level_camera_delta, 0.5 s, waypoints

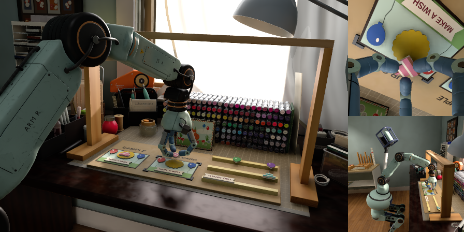R 18 374 861, 0 100 0, -97 0 24, 24, tips 0 -20 132, 17 10 132, -18 9 133. Base. Camera 408, 1 28 96, 100 -4 0

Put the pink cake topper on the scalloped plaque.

R499508476500450499485t500504498i492496495m508496495 B500500500
